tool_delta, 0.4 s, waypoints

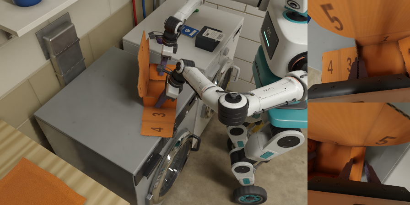R 28 907 1008, -18 98 0, 10 2 99, 44. L 5 935 801, -42 91 5, 11 0 99, 2. Base. Camera 962, -1 75 66, 100 1 0

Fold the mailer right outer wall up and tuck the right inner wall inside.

R498508518497500500473 L497502506500500500498 B500500500
